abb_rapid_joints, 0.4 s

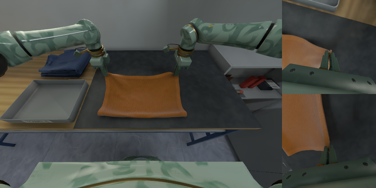R joints 109 33 -110 82 -106 92 -71, 568 -200 95, -1 1 -100, 100 0 -1, 4. L joints 102 34 -98 82 124 -100 -12, 568 201 95, 0 -1 -100, 100 0 0, 6. Torso joints 288. Base. Head 0 55. Camera 159 0 472, 57 0 -82, 0 -100 0
T_ROB_R: MoveAbsJ [109.2,32.6,-109.9,81.8,-106.3,91.8,-70.8], vmax, fine, tool0;
T_ROB_R: g_MoveTo 4.5;
T_ROB_L: MoveAbsJ [101.7,34.4,-97.8,82.0,124.3,-100.4,-11.8], vmax, fine, tool0;
T_ROB_L: g_MoveTo 6.3;
Set_torso [287.7];
Set_base [0.0,0.0,0.0];
Set_head [-0.1,54.9];

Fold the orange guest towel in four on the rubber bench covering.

T_ROB_R: MoveAbsJ [106.9,30.0,-110.0,76.0,-105.9,90.5,-73.3], vmax, fine, tool0;
T_ROB_R: g_MoveTo 2.0;
T_ROB_L: MoveAbsJ [99.4,32.0,-97.1,76.4,122.5,-99.3,-15.3], vmax, fine, tool0;
T_ROB_L: g_MoveTo 7.4;
